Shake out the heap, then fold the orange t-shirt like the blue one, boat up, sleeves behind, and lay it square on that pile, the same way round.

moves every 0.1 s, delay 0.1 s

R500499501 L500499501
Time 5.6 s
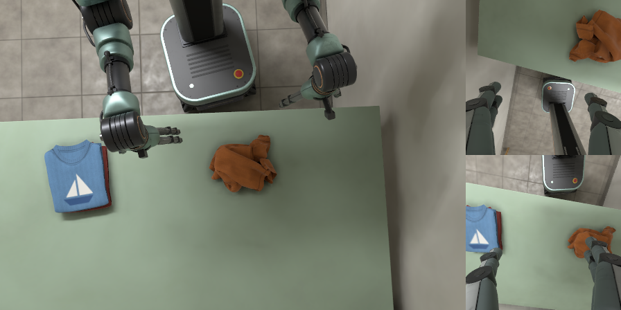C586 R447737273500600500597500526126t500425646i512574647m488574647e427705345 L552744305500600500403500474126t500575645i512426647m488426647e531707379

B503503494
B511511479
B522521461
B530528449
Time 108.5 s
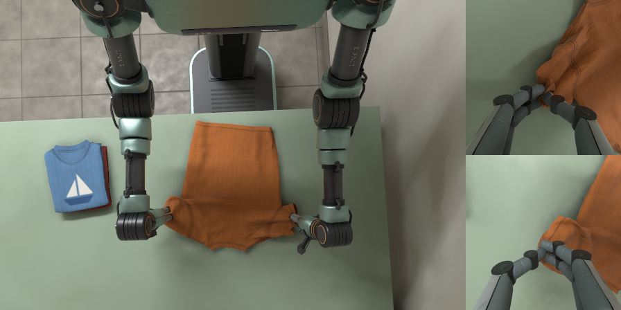C586 R445785221507600501595493529000t500496642i512503644m488507645e438727301 L553793215478597498422483560000t500507644i512494645m488492646e562719294

R510487499501507498500 L502503501500500505500
R510487499500507498500 L502504501500500506500
R512487499501508497500 L502505501500500506500
R514488499502509496500 L503504501499500506500
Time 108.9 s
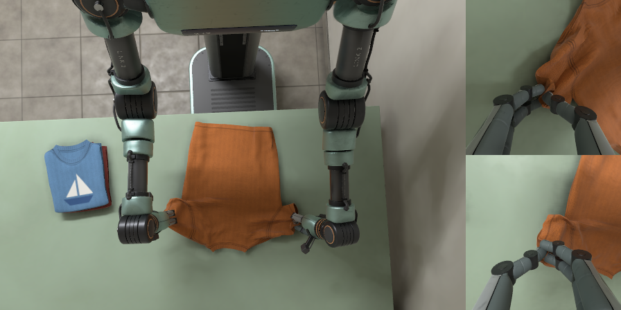C586 R449779220510599501598490519000t500496642i512503644m488507645e440727299 L553795215470595499424477561000t500507644i512494645m488492646e565718293

R515488499502509495500 L502504501499500505500
R515488499501509495500 L502504501500500505500
R517489499501509495500 L502503501500500506500
R519490499502509495500 L502502502500499506500
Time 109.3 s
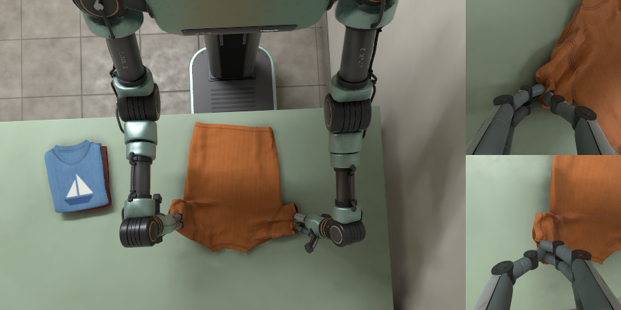C586 R456775219517598501598483505000t500496642i512503644m488507645e442726298 L554797215462593498426471561000t500507644i512494645m488492646e568717291

R521490499502509495500 L501502501499500505500
R520490499502509496500 L501502501499500505500
R513493499
R504497500500502499500 L500499502500500501500
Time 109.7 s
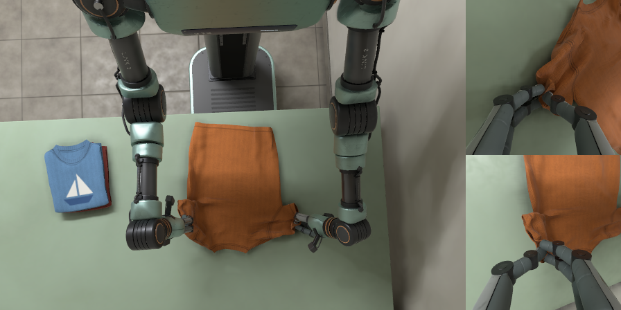C586 R464771219523597502597477493000t500496642i512503644m488507645e446725297 L554798215456590497428466561000t500507644i512494645m488492646e570715290

hold
hold
L500498501
R500499501
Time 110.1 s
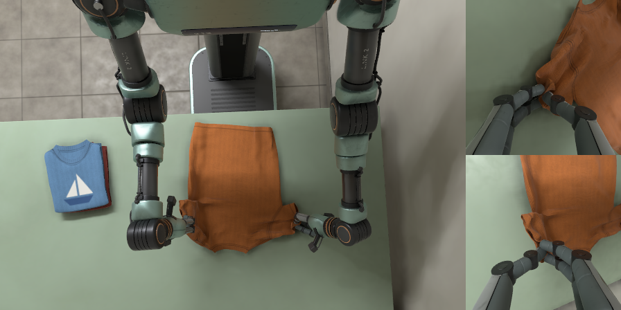C586 R465771218524597501597476491000t500496642i512503644m488506645e446725297 L554798215455589497428465561000t500507644i512494645m488492646e571714289

hold
L499499502
L497498502 B500502500
L494498502 B500505500
L493498501 B500507500
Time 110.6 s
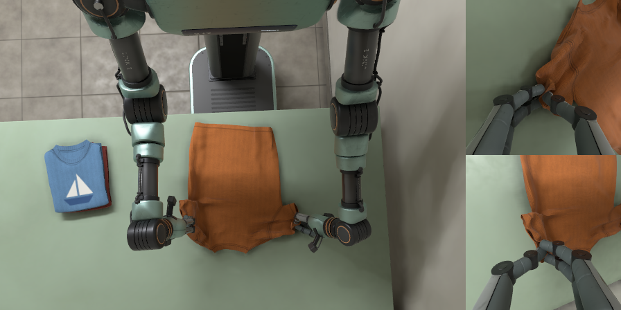C586 R465771218524597501597476491000t500496642i512503644m488506645e446725297 L554798215455589497428466561000t500507644i512494645m488492646e571714289

L492499501 B500509500
L490499501 B500511500
L487499501 B500513500
L487499501 B500514500
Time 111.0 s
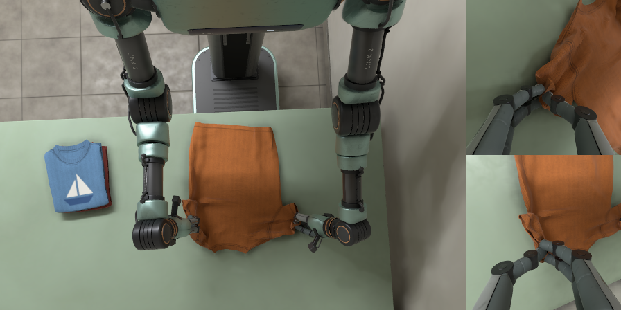C586 R469771218524597501597476491000t500496642i512503644m488506645e450725297 L554798215455589497428466561000t500507644i512494645m488492646e572715290

L486498501 B500514500
L484498502 B500515500
L484498502 B500516500
L484499501 B500516500
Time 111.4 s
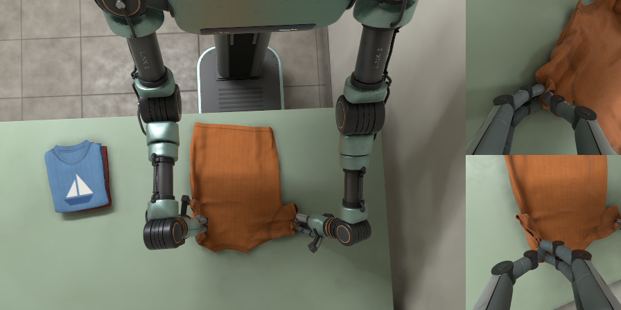C586 R475771219524597501597476491000t500496642i512503644m488506645e456725297 L554798215455589497428466561000t500507644i512494645m488492646e575715290

L485499501 B500516500
L485498501 B500515500
L485498501 B500515500
L486499501 B500514500
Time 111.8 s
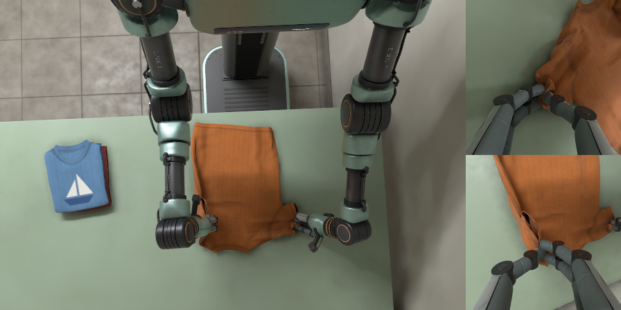C586 R481771219524597501597476491000t500496642i512503644m488506645e463725298 L554798215455589498428466561000t500507644i512494645m488492646e578715290

L488499501 B500513500
L490498501 B500510500
L491498501 B500509500
L492498501 B500507500
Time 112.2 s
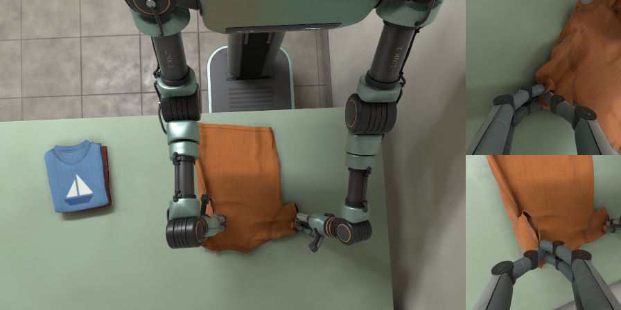C586 R487771219524597501597476491000t500496642i512503644m488506645e468725298 L555798215455589497428466561000t500507644i512494645m488492646e581715290

L495498501 B500505500
L497498501
hold
hold
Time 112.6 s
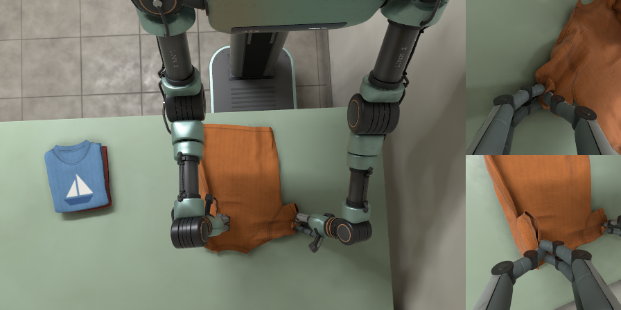C586 R490771220524597501597476491000t500496642i512503644m488506645e471725298 L554798215455589498428465561000t500507644i512494645m488492646e582714290

hold
hold
hold
hold
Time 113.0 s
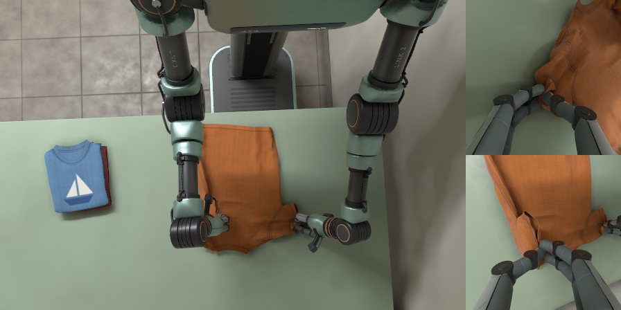C586 R489771220524597501597476491000t500496642i512503644m488506645e471725298 L554798215455589498428466561000t500507644i512494645m488492646e582714290

hold
R508503499501504498500
R515506498502507496500
R519508497503509495500
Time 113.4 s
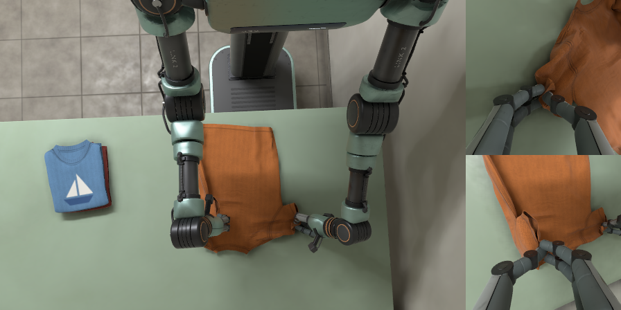C586 R490771220524597501597476491000t500496642i512503644m488506645e471725298 L554798215455589497428466561000t500507644i512494645m488492646e582714290

R519509497503509495500
R517509497503509496500
R515510498503509496500
R513510498502509495500
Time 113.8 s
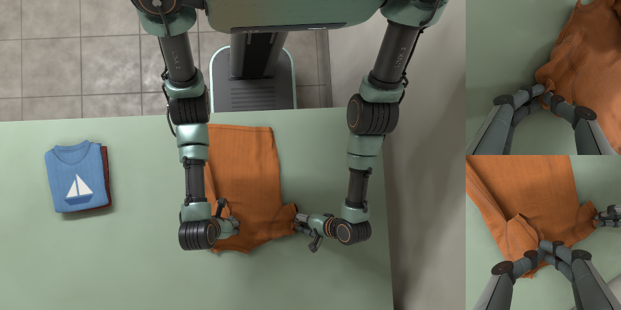C586 R498776218532595502592470475000t500496642i512503644m488506645e474724296 L554798215455589497428466561000t500507644i512494645m488492646e582714290

R513510499502509495500
R512510499503508496500
R512511499503506497500
R511512499502505497500
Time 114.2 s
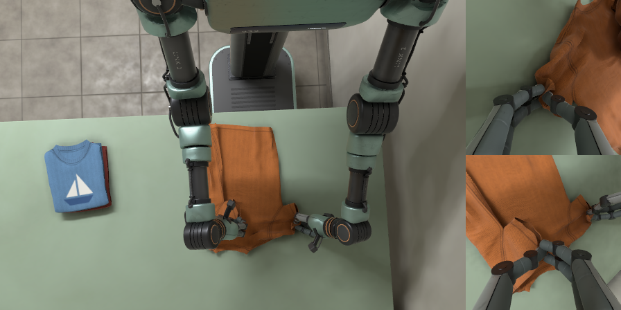C586 R503780217537593502587466464000t500496642i512503644m488506645e475723295 L554798215455589497428466561000t500507644i512494645m488492646e582714290

R510513499502505497500
R509513499502506497500
R509513499502506497500
R508514500502506497500
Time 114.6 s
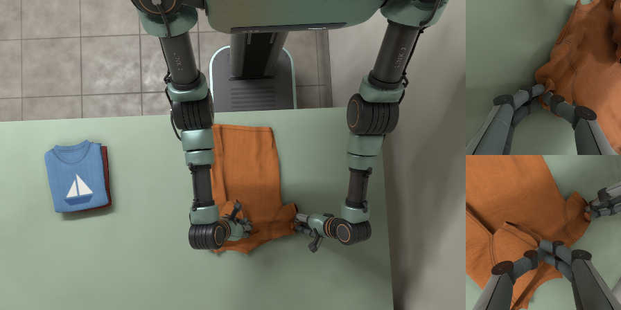C586 R509786216542591502581464454000t500496642i512503644m488506645e476722293 L554798215455589497428466561000t500507644i512494645m488492646e582714290

R508514500503506498500
R507514500503505498500
R506514500502505497500
R503509501
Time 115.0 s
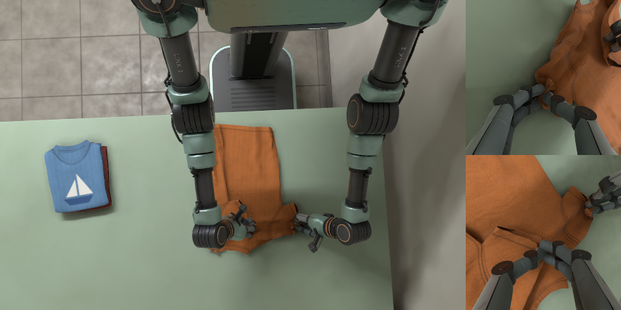C586 R512793215545589503576463446000t500496642i512503644m488506645e476720290 L554798215455589497428466561000t500507644i512494645m488492646e582714290

hold
hold
hold
R500499502
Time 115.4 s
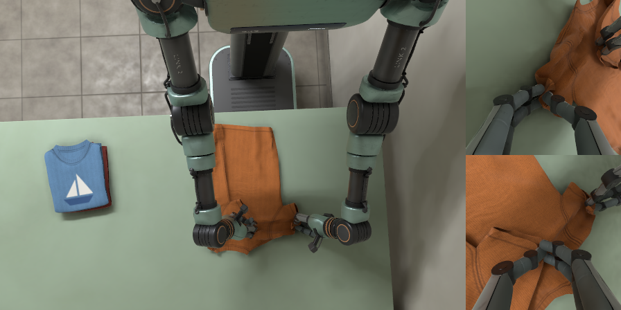C586 R513795215547588502574462444000t500496642i512502644m488506645e476719290 L554798215455589497428466561000t500507644i512494645m488492646e582714290

hold
hold
R501500500
R502501500t500514492i500491495m500487494
R502500500t500503498i500500499m500496498
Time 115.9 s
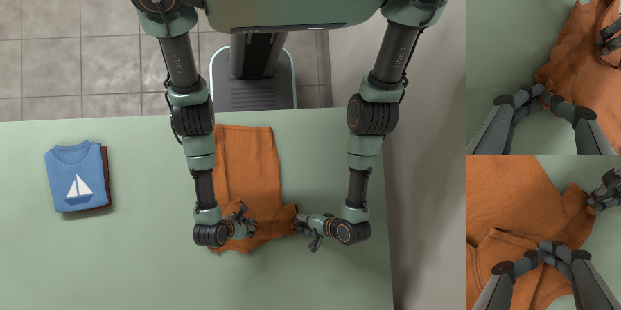C586 R513796215547588502574462444000t500496642i512502644m488506645e476719289 L554798215455589498428466561000t500507644i512494645m488492646e582714290

R502500500t500492502i500508502m500505501
Rt500486503i500513502m500510501
Rt500485503m500511501
R500499501t500491502m500507501
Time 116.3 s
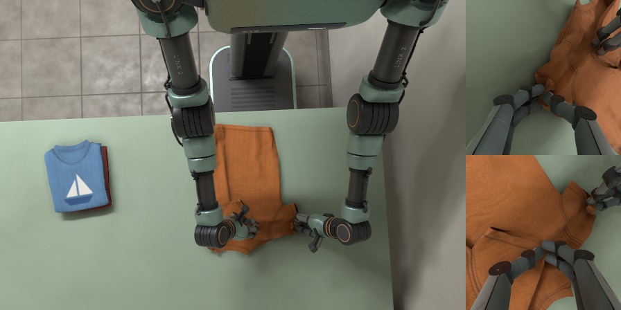C586 R514796215547588502574462444003t500490644i512509645m488510646e477718288 L554798215455589498428466561000t500507644i512494645m488492646e582714290

Rt500498501i500503501m500502501
hold
Rt500498500i500503500m500502500
Ri500503500
L500498502
hold
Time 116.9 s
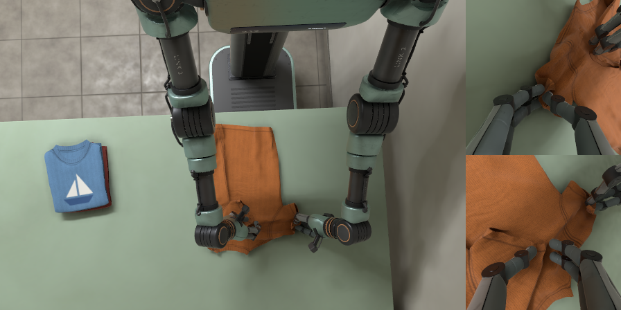C586 R514797214547588502574462444019t500481646i512517647m488517647e477718288 L554798215455589498428466561000t500507644i512494645m488492646e582714290

R500498501t500499500i500502500m500502500
R499495502501501501500
R498491503501502501500t500498500i500502500m500502500
R497485503501502501500 L500497502500500501500
